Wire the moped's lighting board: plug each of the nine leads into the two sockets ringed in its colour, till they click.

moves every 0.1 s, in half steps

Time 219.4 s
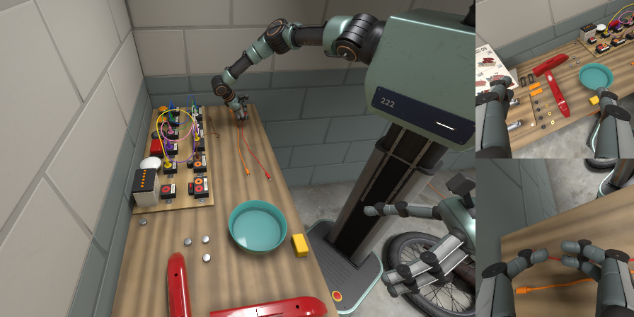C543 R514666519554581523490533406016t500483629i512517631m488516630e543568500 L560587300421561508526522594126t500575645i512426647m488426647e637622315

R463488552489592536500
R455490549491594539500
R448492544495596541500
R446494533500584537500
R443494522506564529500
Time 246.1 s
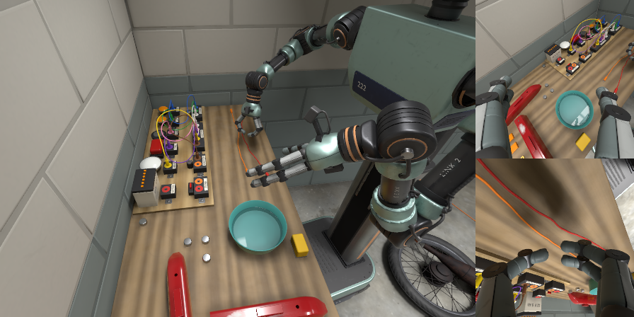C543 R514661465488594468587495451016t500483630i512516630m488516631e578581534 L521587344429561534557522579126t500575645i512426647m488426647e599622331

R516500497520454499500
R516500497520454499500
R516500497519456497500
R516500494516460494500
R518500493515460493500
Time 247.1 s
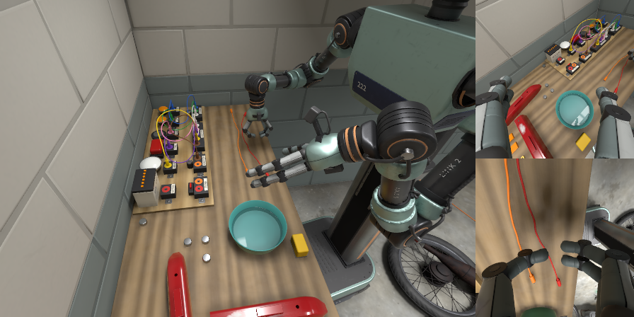C543 R526660462509599491598493517016t500483630i512516630m488516631e584611514 L521587343429561535557522579126t500575645i512426647m488426647e599622331

R523496499
R508498501500500500500
hold
hold
R502498499 B500501501
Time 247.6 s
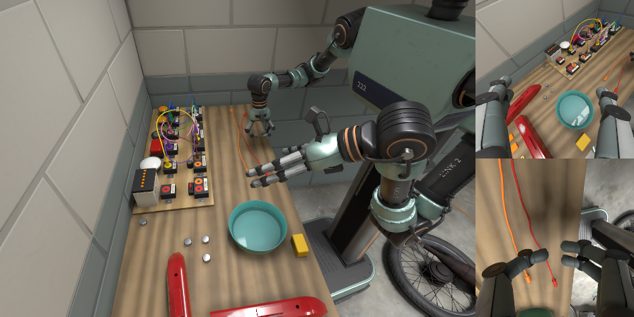C543 R528660462509599491598493517016t500483630i512516630m488516631e586610515 L521587343429561534557522579126t500575645i512426647m488426647e599622331

B501509509
B502523524
B503539540
B504549550
B504549550
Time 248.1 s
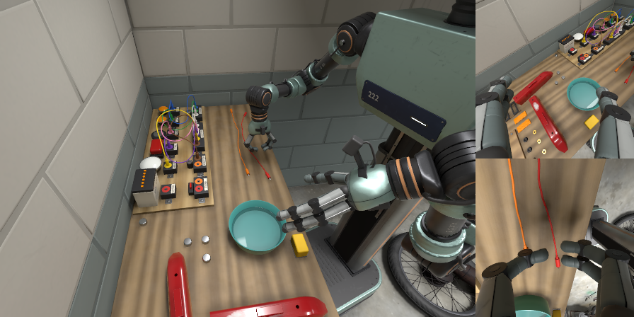C543 R527660434510599492596492529016t500483630i512516630m488516631e579611496 L534588315425561526547522585126t500575645i512426647m488426647e611622314

B503539540
B502522523
hold
hold
hold
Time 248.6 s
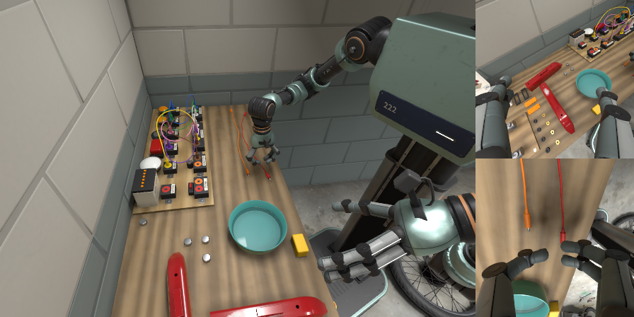C543 R527660421511599493594493534016t500483630i512516630m488516631e575609483 L541587304424561521542522588126t500575645i512426647m488426647e620622305

hold
hold
hold
hold
hold
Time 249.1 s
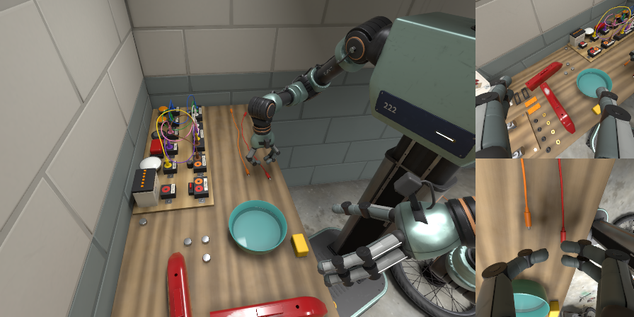C543 R528660420510599493594493534016t500483630i512516630m488516631e575610482 L542587302424561522542522588126t500575645i512426647m488426647e621622304

hold
hold
R511496501
R521500503503498500500
R532526507
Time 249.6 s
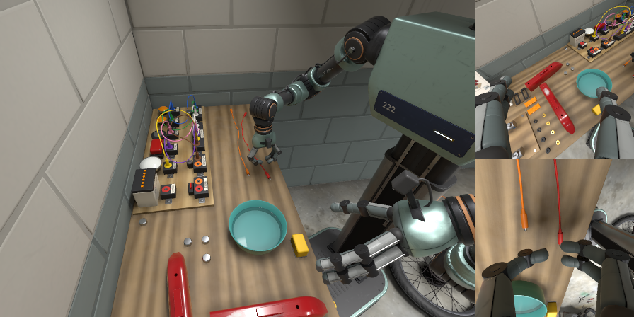C543 R530661421510599494593492535016t500483630i512516630m488516631e576609483 L541587302424561522542522588126t500575645i512426647m488426647e621622304

R535554510501502502500
R528556508
R517540504498502501500
R506518500
hold
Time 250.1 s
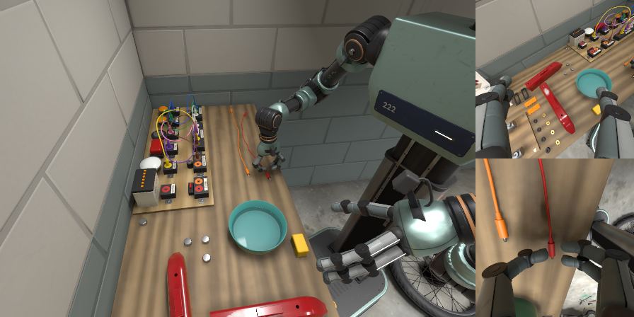C543 R534671422510599494594493534016t500483630i512516630m488516631e585613482 L542587302424561522542522588126t500575645i512426647m488426647e621622304

hold
hold
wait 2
R500508497
R500520494
R500526494
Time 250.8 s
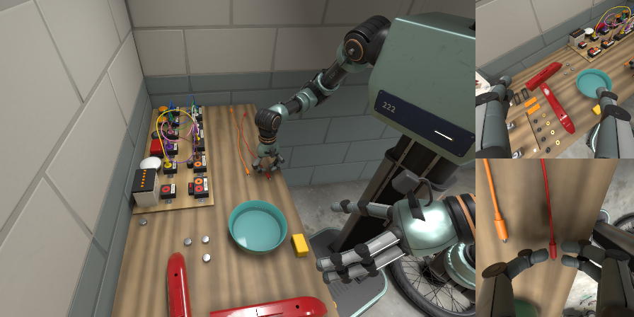C543 R534673421510599493594493534016t500483630i512516630m488516631e587615480 L542587302424561521542522588126t500575645i512426647m488426647e621622304

R502528496
R502522499
R503516500
R501508502
hold
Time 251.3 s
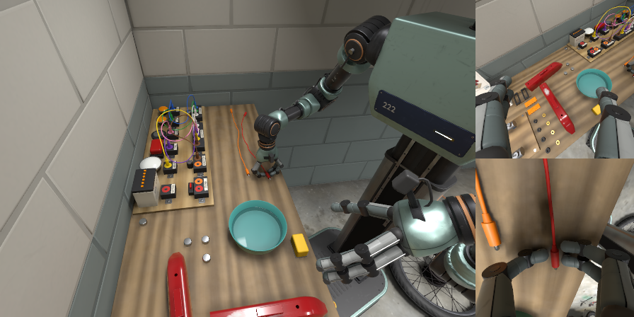C543 R534678421510599493594493534016t500483629i512516630m488516631e589617476 L542587302424561522542522588126t500575645i512426647m488426647e621622304

hold
Rt500504500i500496500m500496500
Rt500505500m500495500
Ri500495500m500495500
Rt500503501i500496501m500495500
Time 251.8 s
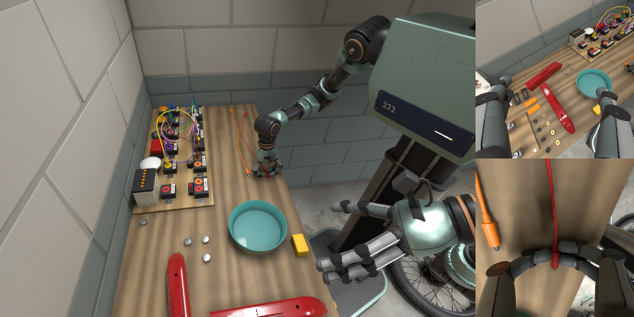C543 R534678421510599494594493534008t500487629i512512630m488513631e589617476 L542587302424561522542522588126t500575645i512426647m488426647e621622304

Rt500497501i500496501m500501500
R503500500t500500499i500499500m500498499
Rt500505496i500496497m500494496
Rt500512493i500493495m500490494
Rt500512493i500492495m500489494
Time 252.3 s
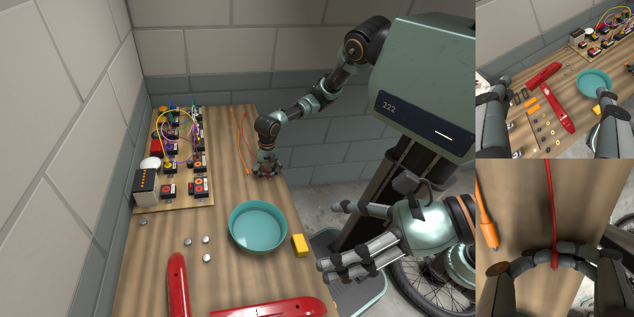C543 R534678421510599494594493534005t500488628i512510629m488511630e589618476 L541587302424561522542522588126t500575645i512426647m488426647e621622304

Rt500512493i500490495m500489494
hold
hold
R499486498
R492470496503500503500
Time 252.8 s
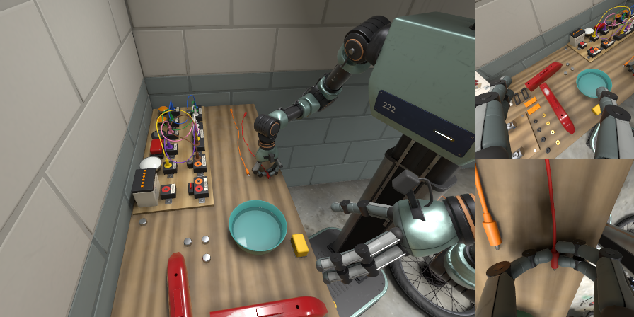C543 R534677421510599494594493534004t500489628i512509629m488511630e589617476 L542587302424561522542522588126t500575645i512426647m488426647e621622304

R471450488505502512500
R451440479507504523500
R429440469509508542500
R415446465512510561500
R412456464514508566500
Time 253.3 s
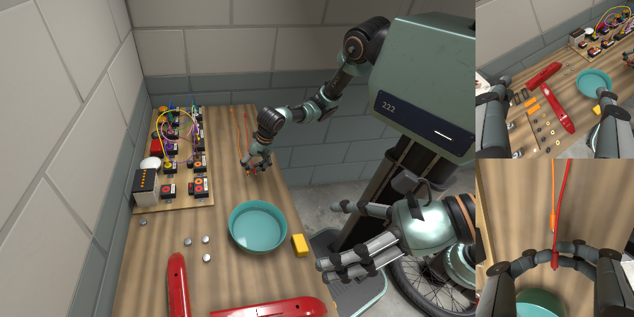C543 R516663415476597502593522529004t500489628i512509629m488511630e588623466 L541587302424561521542522588126t500575645i512426647m488426647e621622304

R413464466517504567500
R416472469523500567500
R416478472529500568500
R413482472537494568500
R408484468550478568500
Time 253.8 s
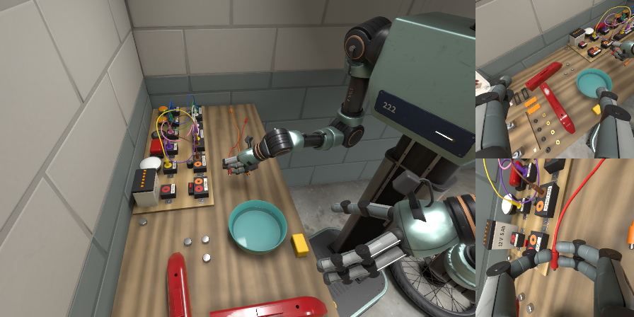C543 R492657407427566521567561541004t500489628i512509629m488511630e604630434 L542587302424561521542522588126t500575645i512426647m488426647e620622304

R402486465566464562500
R395490460580456550500
R391492461586456540500
R385496464588450536500
R386500468581446528500
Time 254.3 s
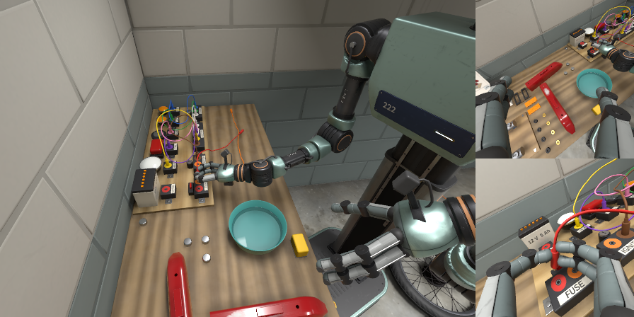C543 R463653398402516514519528594004t500489628i512509629m488511630e592631427 L542587302424561522542522588126t500575645i512426647m488426647e621622304

R389504474571450519500
R392508478557460512500
R406512482537474503500
R427512488519486497500
R455508494506494495500
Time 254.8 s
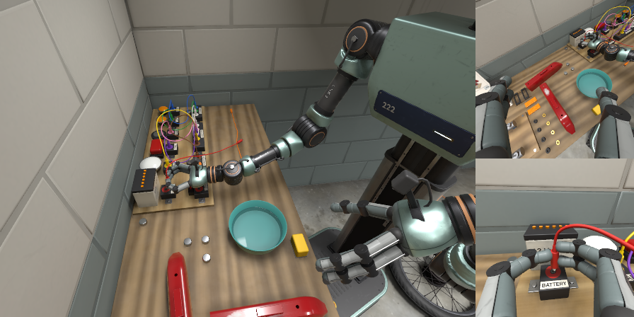C543 R439655393401509494493494600004t500489628i512509629m488511630e568627429 L541587302424561521542522588126t500575645i512426647m488426647e621622304

R476504497502498496500
R492502499
hold
hold
hold
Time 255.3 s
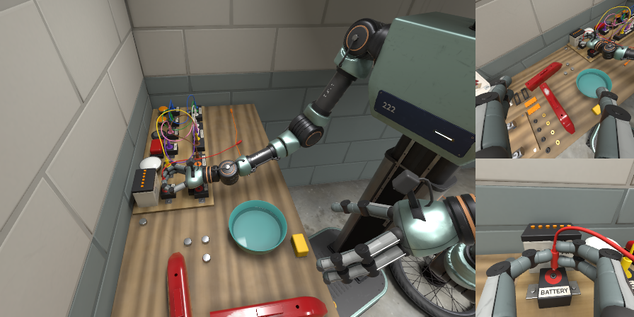C543 R437656392401511493493494600004t500489628i512509629m488511630e565626428 L542587302424561522542522588126t500575645i512426647m488426647e621622304

R502502499499500498500
R500508497497500500500t500517488i500486491m500484491
R502514499497500500500t500519486i500484490m500482490
R502514499t500520486
R503514500t500520485i500484490m500482489
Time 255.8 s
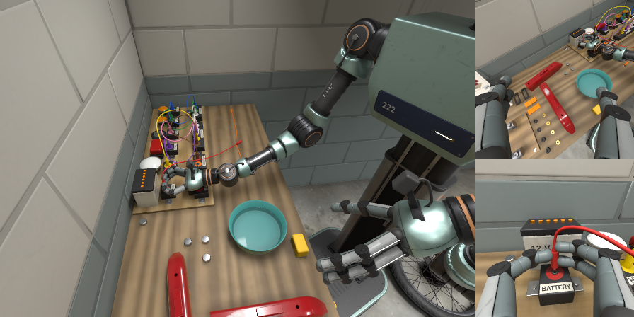C543 R437659392401511493493495600003t500489628i512509629m488510630e563625427 L542587302424561522542522588126t500575645i512426647m488426647e621622304

R503512500i500484490m500481489
R503514500i500483490
R503516500499500498500
R504520502
R507526502500500497500
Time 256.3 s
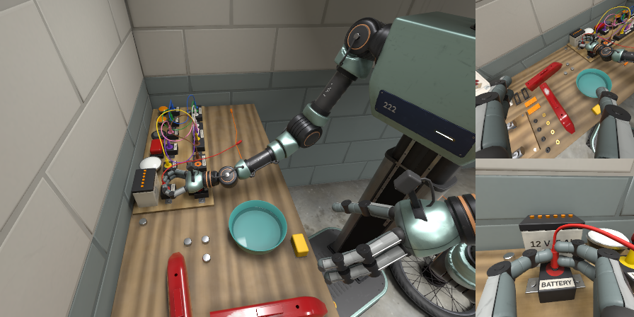C543 R437661392401510493493496600003t500489629i512508630m488510630e562624426 L542587302424561522542522588126t500575645i512426647m488426647e621622304

R508530504500500494500
R511536504501500492500
R511534504t500521484m500480488
R512540505502498493500
R512542505
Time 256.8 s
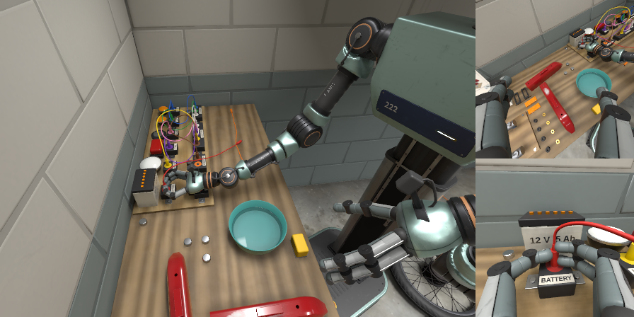C543 R437663392401511493493495600003t500489629i512508629m488510631e561624425 L543587302424561522542522588126t500575645i512426647m488426647e621622304

hold
R511540504501500492500
hold
hold
R511538504
R508532504502500496500
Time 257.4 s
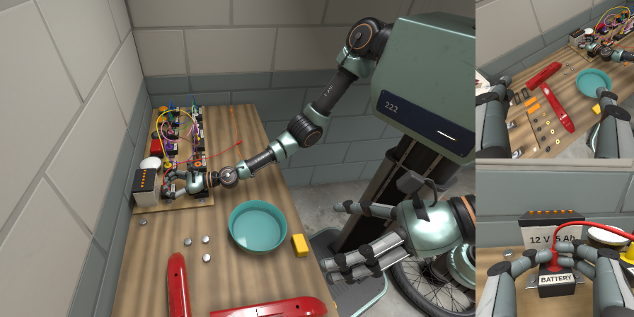C543 R437663392401512494493496600003t500489629i512508629m488510631e561624425 L543587302424561522542522588126t500575645i512426647m488426647e621622304

R507524502500500497500
R504516502500500500500
R501506502
R498498501501500502500
R498496501
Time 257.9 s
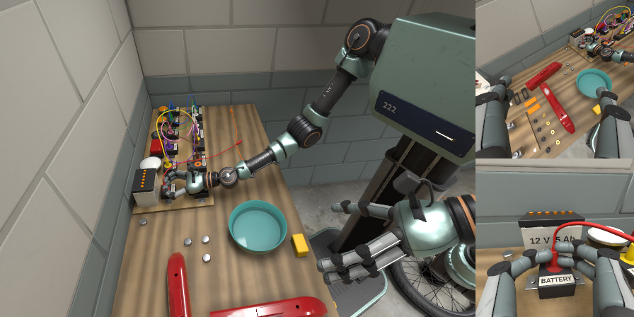C543 R437662392401511494494495600003t500489629i512508629m488510631e562625425 L542587302424561522542522588126t500575645i512426647m488426647e620622304

R500496500
R500496500t500516489i500489493m500486491
Rt500504496i500499498m500497496
Rt500495500i500507501m500505499
Rt500494501i500508501m500506500
Rt500494501i500508501m500506500
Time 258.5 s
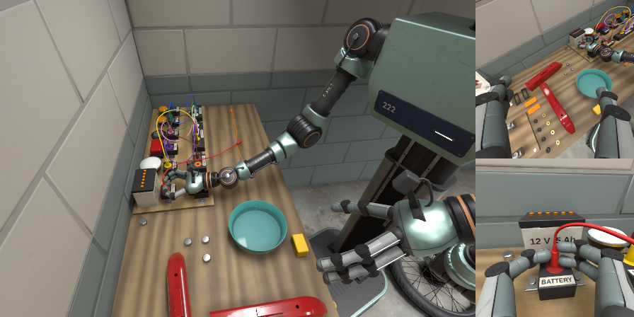C543 R437662392401511494493495600010t500486629i512513630m488513630e562625425 L542587302424561522542522588126t500575645i512426647m488426647e620622304

Ri500505501
Rt500499500i500501500m500501500
R504496502
R514494504497500500500
R528488505493500501500
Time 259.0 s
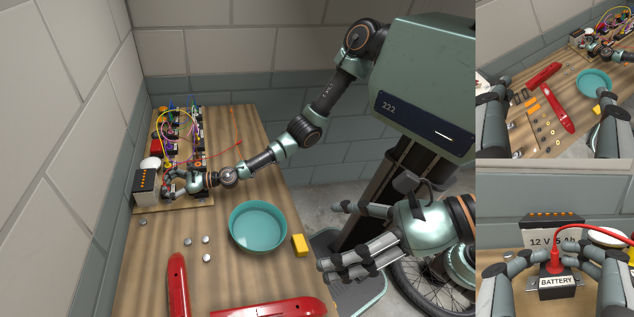C543 R438662392401511494494496600017t500483629i512516631m488516630e563625426 L542587302424561522542522588126t500575645i512426647m488426647e621622304

R549476508478504505500
R567462511460512508500
R580458516434520506500
R581460521412528504500
R573470524401532500500
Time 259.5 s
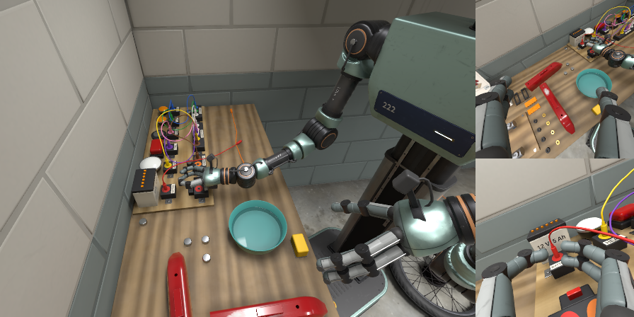C543 R454654396400506503505539592017t500483629i512516630m488516630e581630430 L542587302424561522542522588126t500575645i512426647m488426647e621622304

R566476525395534500500
R562482526398534500500
R559484529399534502500
R561488532398534503500
R560490533398536503500
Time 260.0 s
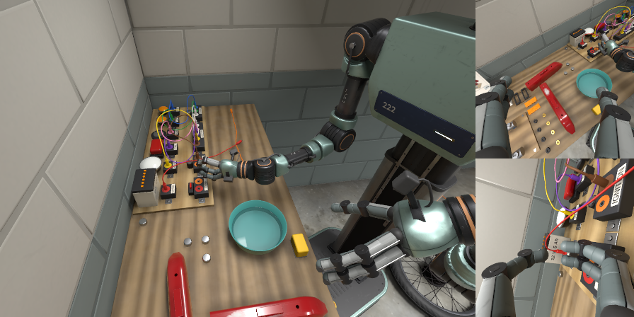C543 R470650403404519522523596518016t500483629i512516630m488516630e596631428 L542587302424561522542522588126t500575645i512426647m488426647e621622304

R559492536400536503500
R556494539400538503500
R556496541400540503500
R555498543402542505500
R554500546402546502500
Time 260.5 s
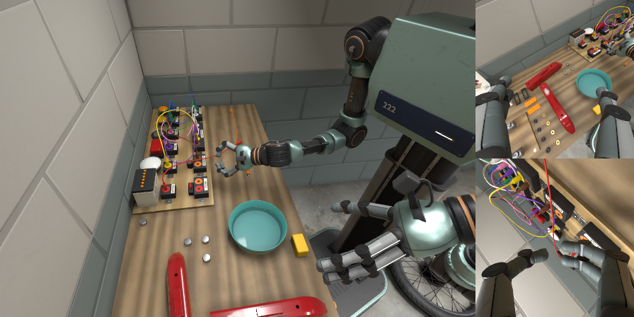C543 R485649413413540528510571430016t500483629i512516630m488516630e607630434 L542587302424561522542522588126t500575645i512426647m488426647e621622304

R553502547404548498500
R553504550404552495500
R551506551411552491500
R547508549419554488500
R543510547427556486500
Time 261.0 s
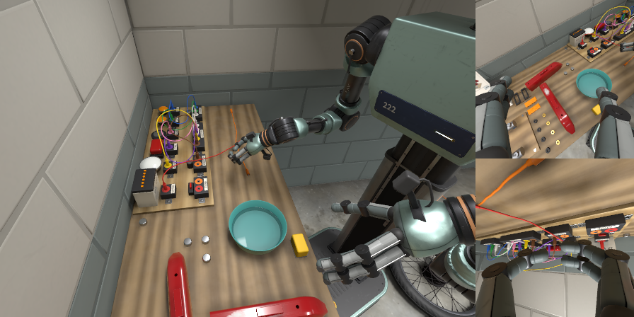C543 R499651425427565522471499404016t500483629i512516630m488516630e606625458 L542587302424561522542522588126t500575645i512426647m488426647e621622304

R535510541443552485500
R528506534460544487500
R523506527470538489500
R520506527472536489500
R520506530475538489500
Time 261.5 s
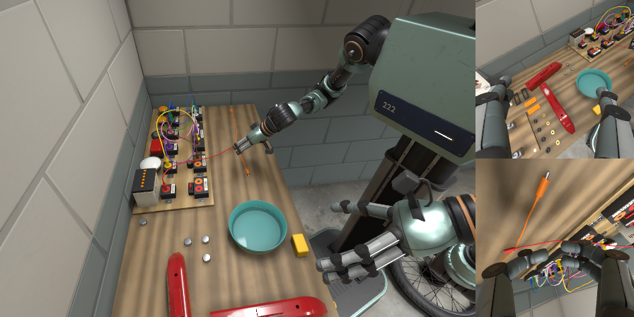C543 R506654434443580520436472429016t500483629i512516630m488516630e593614481 L542587302424561522542522588126t500575645i512426647m488426647e621622304

R519508531478540490500
R519508531481542490500
R519508531481542490500
R517508533482542489500
R516510534484544487500
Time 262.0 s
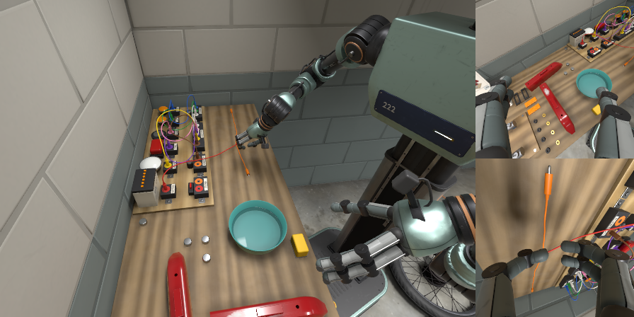C543 R511657442459588523413469462016t500483629i512516630m488516630e581600494 L542587302424561522542522588126t500575645i512426647m488426647e621622304

R514510535487546488500
R513510534487544488500
R510508531488538489500
R505508525492532491500
R503506521494526492500
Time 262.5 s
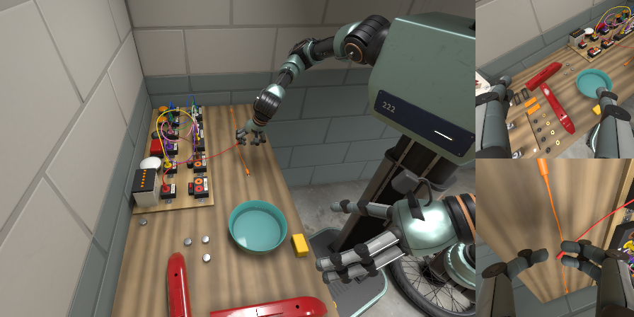C543 R514660450477594525403476499016t500483629i512516630m488516630e569584500 L541587302424561522542522588126t500575645i512426647m488426647e621622304

R501504520495524494500
R503504519496524493500
R503506519496524493500
R501504520495524494500
R503504521495524494500
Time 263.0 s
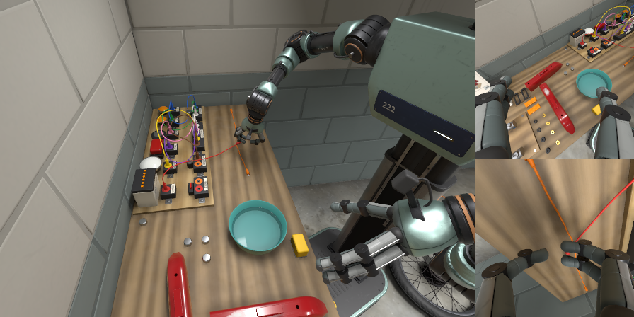C543 R514662455488596525404483521016t500483629i512516630m488516630e563576502 L542587302424561522542522588126t500575645i512426647m488426647e621622304

R496506527494528492500
R489510533494534492500
R481512540492538494500
R481514540492538494500
R472518542490534498500
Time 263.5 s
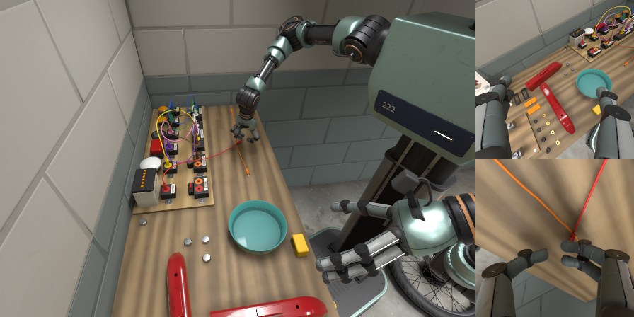C543 R511665464501598520414491549016t500483629i512516630m488516630e556566501 L541587302424561522542522588126t500575645i512426647m488426647e621622304

R461524538487530503500
R463522531490522506500
R477518517492512506500
R492510506
R498502501
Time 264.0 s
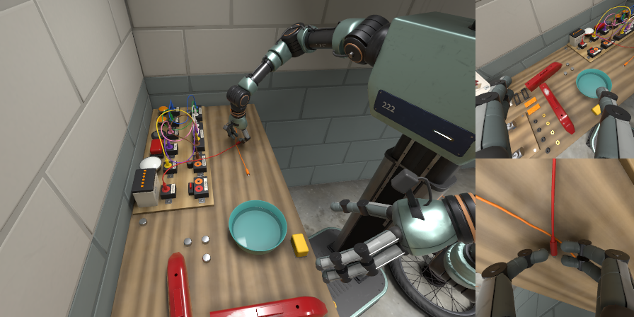C543 R503671470501599512423493564016t500483629i512516630m488516630e559572501 L541587303424561521542522588126t500575645i512426647m488426647e621622304

hold
hold
hold
hold
R504496499
hold
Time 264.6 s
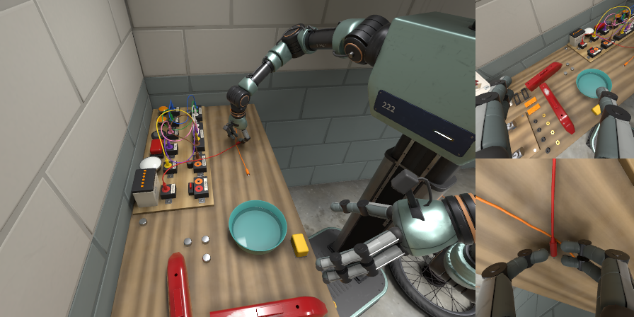C543 R503671470501599512423493564016t500483629i512516630m488516630e560572501 L541587303424561521542522588126t500575645i512426647m488426647e621622304

hold
R504506502496500495500
R504516502494498492500
R504524502494498492500
R506526500495498494500
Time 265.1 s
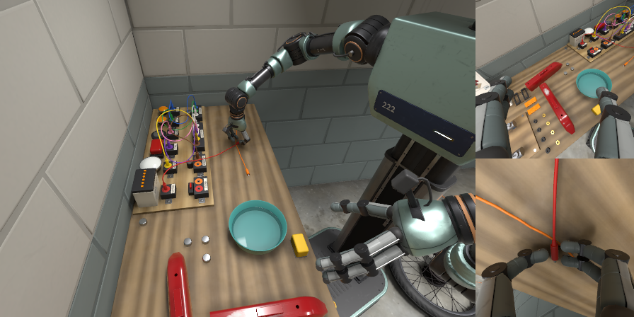C543 R504675471506599509422499563016t500483629i512516630m488516630e562579500 L541587303424561521542522588126t500575645i512426647m488426647e621622304

R504522499
R503514497
R503506497
hold
hold
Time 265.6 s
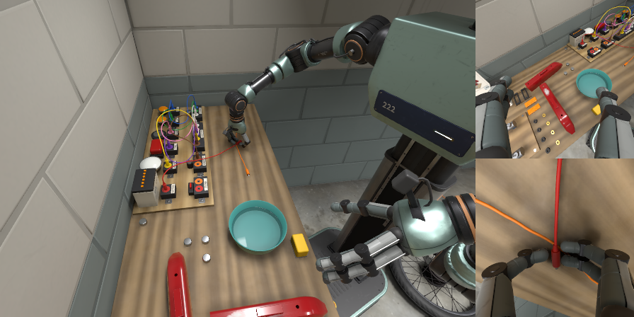C543 R504678470506599508422500563017t500483629i512516630m488516630e565586498 L542587302424561521542522588126t500575645i512426647m488426647e621622304

Rt500505500i500496500m500496500
Ri500495500m500495500
Rt500505500
R503500500t500504500i500495500m500495500
Rt500498500i500495500m500495500
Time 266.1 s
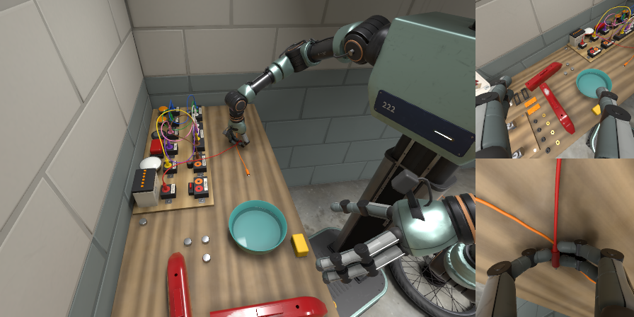C543 R504678470506599508422500563007t500488630i512511631m488513630e565586498 L541587302424561522542522588126t500575645i512426647m488426647e621622304

Ri500498500m500501500
Rt500504497i500496498m500496498
Rt500511493i500493495m500493496
Rt500515491i500490494m500489495
hold
